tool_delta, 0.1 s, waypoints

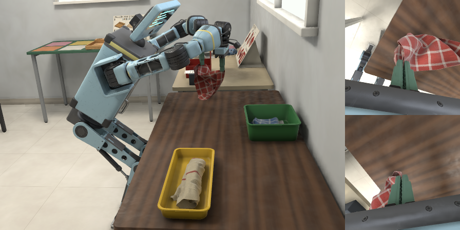R 231 461 1851, 1 100 8, -37 8 -93, 2. L 139 464 2024, -2 97 -24, 26 -23 -94, 2. Base. Camera 645, -2 35 93, 100 6 0

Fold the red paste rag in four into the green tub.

R494510472498502534501 L512508471501500510501 B500500500
